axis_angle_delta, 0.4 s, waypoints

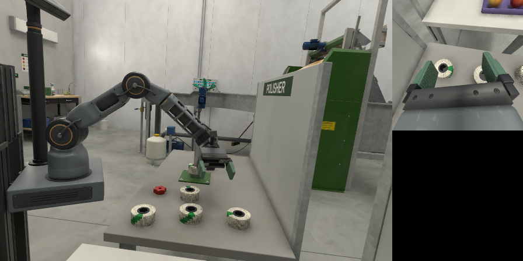R 525 -333 920, -19 -88 -44, -98 19 5, 94. Base. Camera 142 -941 1184, 43 89 -17, 90 -42 7

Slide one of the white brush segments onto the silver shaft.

position: 6.8 -3.1 -8.7; rotation: 0.44 -0.67 -0.60 4.1
